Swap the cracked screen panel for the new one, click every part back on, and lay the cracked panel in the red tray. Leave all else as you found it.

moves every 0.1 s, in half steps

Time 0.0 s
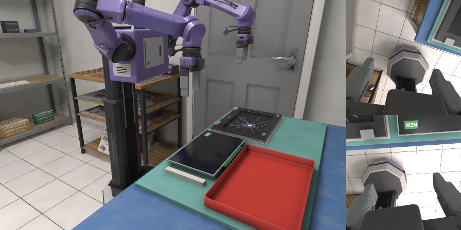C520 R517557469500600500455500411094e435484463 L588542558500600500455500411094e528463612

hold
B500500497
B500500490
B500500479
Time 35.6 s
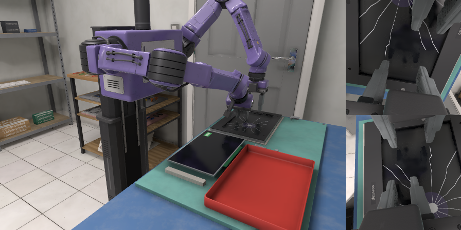C520 R574590490532577555586500449024e497524406 L587586504501600500417501556047e560466550

R494518501 L393512528
R500510500 L412524524
L446532512
R500506500499500502500 L475534505
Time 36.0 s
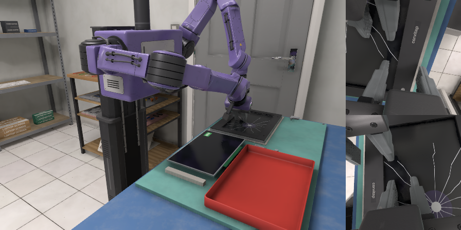C520 R573591491532577555587500450023e497525405 L570589508501600500417501556047e553461545

L494524501
hold
hold
hold
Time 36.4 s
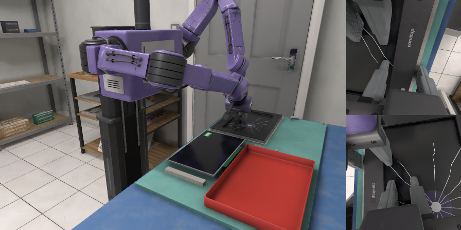C520 R573591491532577555587500450023e497525405 L570592508500600500417500556047e554462542

L501502498
hold
hold
hold
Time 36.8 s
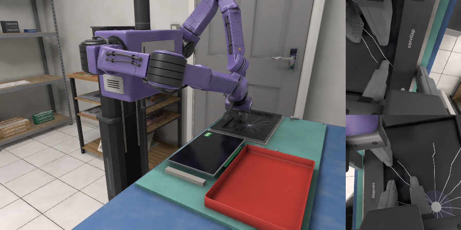C520 R573591491532577555587500450023e497525405 L570593508500600500417500556047e554462542

L500500500500500500460
L500500500500500500460
L500500500500500500460
L501500498500500500490
L501500498500500500490
R500514500 L501496498500500500490
R500522500 L501490498
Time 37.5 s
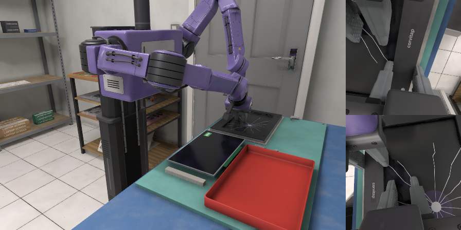C520 R573591491532577555587500450023e497525405 L570593508500600500417500556034e555462542

R500524500 L501484498
R500526500 L501476498
hold
R500500500500500500500 L500502500
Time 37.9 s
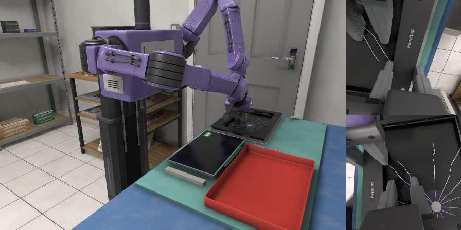C520 R573591490532577556587500450024e497525405 L570590508500600500417500556034e553461545

hold
hold
hold
hold
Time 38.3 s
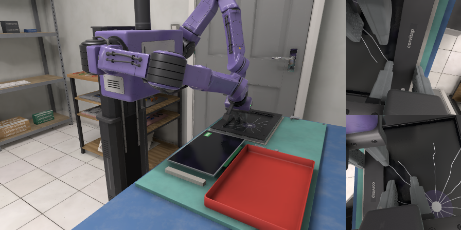C520 R573591490532577556587500450024e497525405 L570592508500600500417500556034e554462543

hold
R502502501
R502510501497500501500 L500496500
R500518500 L500490500
R500520500496500502500 L500484500
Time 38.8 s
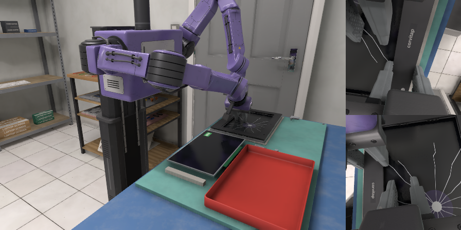C520 R573591491532577555587500450024e497525405 L570592508500600500417500556034e554462543

R500522500 L503482499
L503486499
hold
hold
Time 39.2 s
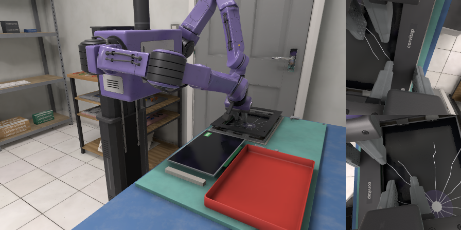C520 R573591491532577555587500450024e497525406 L569589508500600500417500556034e553461545

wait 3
L506502499
hold
L506502499
hold
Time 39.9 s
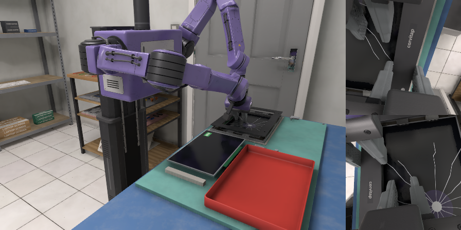C520 R573591491532577555587500450024e497525406 L570589508500600500417500556034e553461545

hold
R492488490499500502514
R487456477498500503500e482472476 L503498499
R484430456495502504500e470456466 L503488499
R484426434492502504500 L502478497
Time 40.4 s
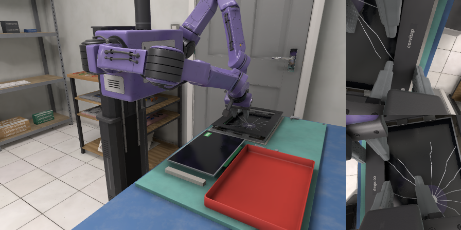C520 R572586487531578554586500450038e494521402 L571589508500600500417500556034e553461546

R484456408485504509500 L513480484
R488486387480506513500 L534490467
R496506375476508515500e469472475 L560498446
R498512376478508515500e471486476 L580502430502500501500
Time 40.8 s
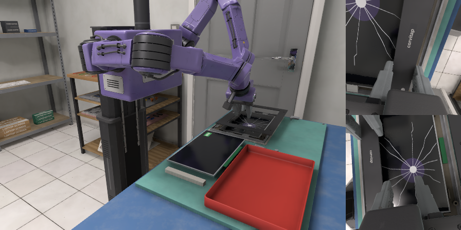C520 R569580469528585544585500447038e488514397 L575586504500600500417500556034e555462546

R498510398482506512500 L588500421
R496506426486504510500 L590500418499500502500
R498504460 L590500418
R499502483 L590500418
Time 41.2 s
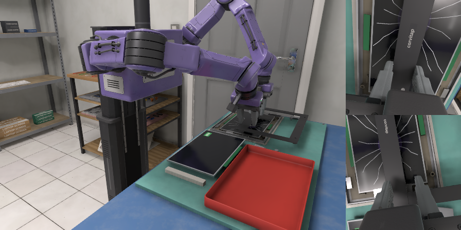C520 R569582454524590536583500444038e485512394 L591586489498600501417498556034e564471540

L593500418500500500500
L591500416
L583502421500500500500
L574510431
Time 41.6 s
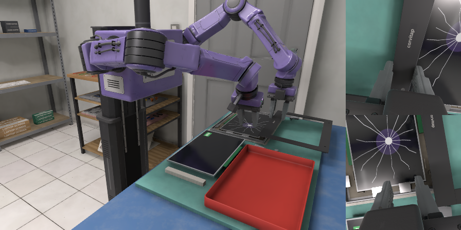C520 R569582454523591535583500444038e485512394 L607587475497600502417497556034e570482530

R499500502 L551526455
L528540475
L511542491
L502534497
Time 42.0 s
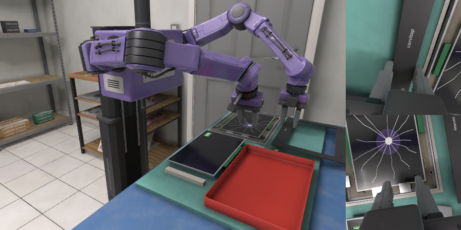C520 R569582454523591535583500444038e485512394 L614592469497600502417497556034e573490524

L500520500
hold
hold
L500502500502500501513
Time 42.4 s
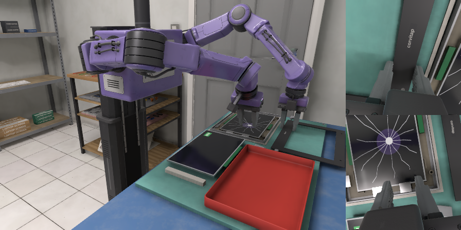C520 R569582454523591535583500444038e485512394 L614595469498600501417498556034e574491523

hold
hold
hold
R500502500 L497496501
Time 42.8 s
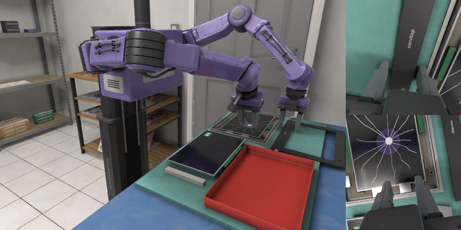C520 R569582454523591535583500444038e485512394 L614595469497600502417497556047e574492523

R500516500 L499478502
R500532500498502499500 L496458499497500501500
R500544500 L477450499493496503500
R498546499 L450456500486492507500
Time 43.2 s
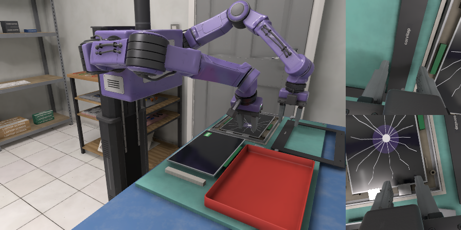C520 R569588454524591535583500444038e486514395 L612588469497600500416497555047e573488525

R498540499 L415472501477486509500
R500530500 L394486502471482512500
R500518500 L381494503468480515500
L379498502467480517500
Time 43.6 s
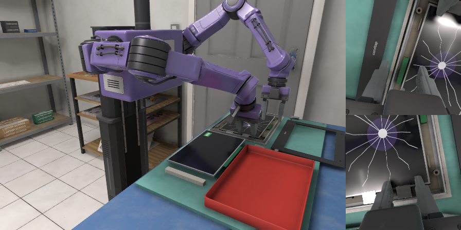C520 R569593454524591534583500444038e487516395 L594586469491598482411500546047e570479535

L379498502466480516500
L382502501467482514500
L405514502473484511500
L432530501482490510500
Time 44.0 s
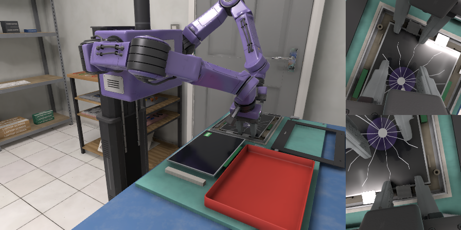C520 R569593454524591534583499444038e487516395 L575587469487592463407501536047e568475545

L464540500491494506500
L486538500
R500500500 L497524501499500502500
hold
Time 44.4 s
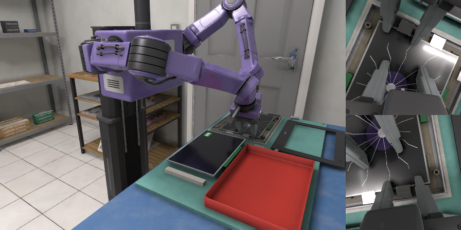C520 R569593454524591534583500444038e487516395 L572592469486591460406500534047e570478544

hold
hold
hold
R500500500500500500462
hold
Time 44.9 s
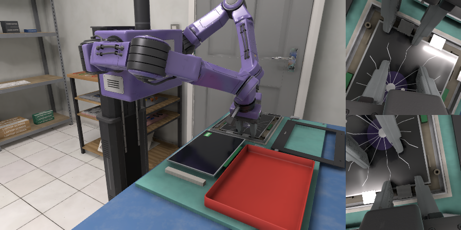C520 R569593454524591534583499444029e487516395 L572592469485591460406500534047e571478544

hold
hold
R503498499 L500512500
R503494499e497504498 L500520500
R503488499 L500524500
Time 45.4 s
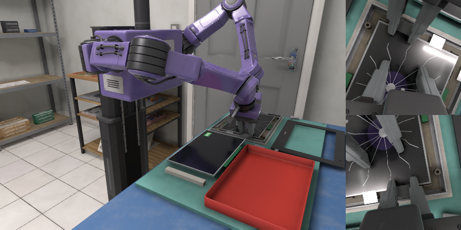C520 R569593454524591534583499444023e487517395 L572592469485591460406500534047e571478545

R503480499 L500526500
R508476496 L500524500
R519474489502500501500 L500522500
R541478474 L500516500
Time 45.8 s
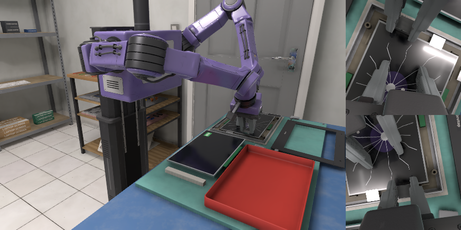C520 R570588454524591534582499443023e486515395 L572592469485590460406500534047e571479545

R565486459502498504500 L500510500
R586496446e540534534 L500506500
R596500439503500502500
R589506441
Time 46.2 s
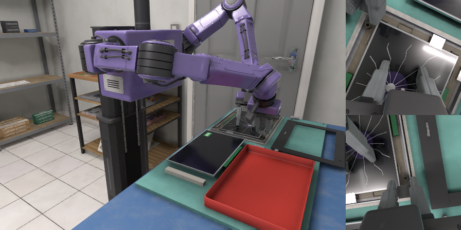C520 R583586446522591536583502444023e492520400 L572592469485591460406500534047e571478544

R572516452502502501500
R550524468
R527530484
R511524495
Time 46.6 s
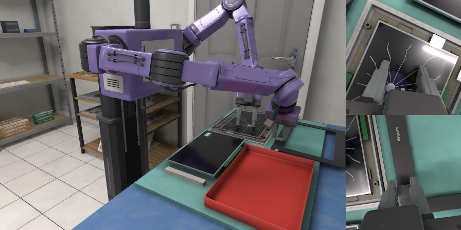C520 R593590439521590537583503444023e499525408 L572592469485591460406500534047e571478544

R501516498
hold
hold
hold
hold
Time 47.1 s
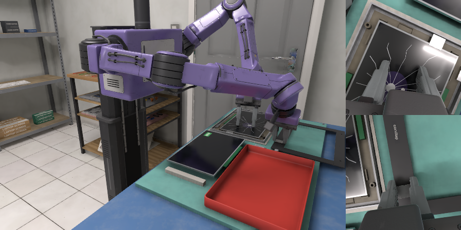C520 R593591439522590536583503444023e499526409 L572592469485591460406500534047e571478544

R501502498500500500515
hold
hold
hold
R499486502
